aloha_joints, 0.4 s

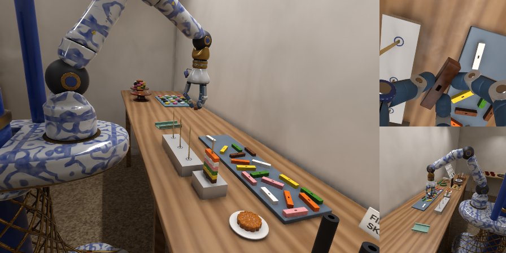R joints -16 25 -1 98 1 57 29, 511 121 181, 0 0 -100, 97 -25 0, 20, tips 0 -18 147, 15 10 146, -15 9 146. Torso joints 527. Base. Camera 168 -730 383, 34 89 -31, 94 -33 7
[-0.272, 0.437, -0.016, 1.706, 0.014, 0.998, 0.503, 0.14, 0.000, -0.018, 0.147, 0.015, 0.010, 0.146, -0.015, 0.009, 0.146, 0.527, 0.000, 0.000, 0.000]

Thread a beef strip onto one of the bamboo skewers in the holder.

[-0.244, 0.248, 0.033, 1.960, -0.004, 0.955, 0.288, 0.04, 0.000, -0.014, 0.145, 0.013, 0.007, 0.145, -0.013, 0.007, 0.145, 0.527, 0.000, 0.000, 0.000]
